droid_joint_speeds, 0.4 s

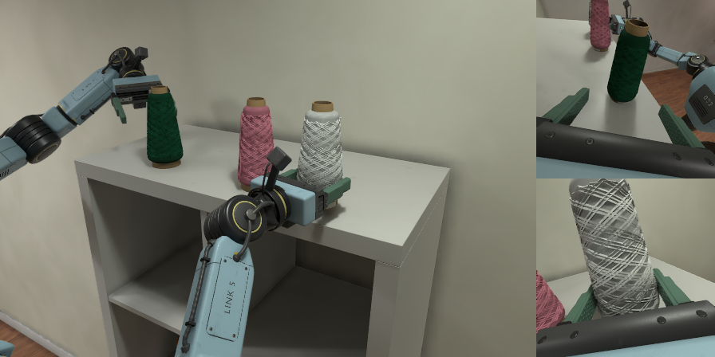R joints 57 61 -28 109 35 -45 -141, 593 -369 428, 99 9 4, 9 -100 0, 79. L joints 102 22 -53 42 -50 104 122, 523 117 472, -19 -87 -46, -97 23 -2, 110. Torso joints 517. Camera 62 -820 701, 62 69 -37, 74 -67 0

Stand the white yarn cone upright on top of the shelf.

[-0.03, 0.01, 0.01, 0.01, -0.03, 0.02, 0.01, 0.31, 0.00, 0.00, 0.00, 0.01, 0.00, 0.00, 0.00, 0.00, 0.000]
